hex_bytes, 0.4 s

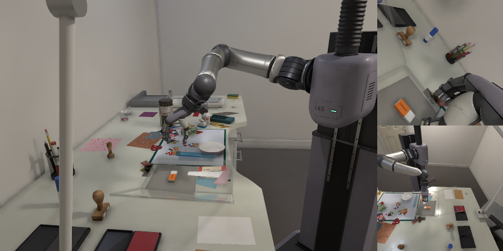R -52 338 809, 1 100 0, -100 1 8, 40, tips 13 13 105, 18 65 105, 3 65 105, -10 66 102. Camera 487, -1 34 94, 100 4 0

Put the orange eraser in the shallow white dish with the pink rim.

8238BAA1D7E980982F826800800800800800800800800800800800800
